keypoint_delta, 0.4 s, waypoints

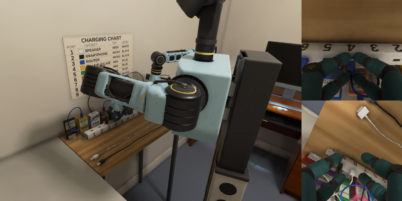R 31 436 1024, -9 100 1, -11 0 -99, 27, tips 19 -22 131, 19 22 131, -19 19 131, -19 -18 131. L -171 514 882, -31 91 27, -66 0 -75, 3, tips 19 10 131, 19 -9 130, -19 -11 131, -19 9 131. Base. Camera 579, 2 42 91, 100 -5 0

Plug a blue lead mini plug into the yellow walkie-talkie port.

R500500500501500504500500495i500500500m500501499r500500500 L500514500497499497503499503t500501500i500499500m500500500r500501500 B500500500
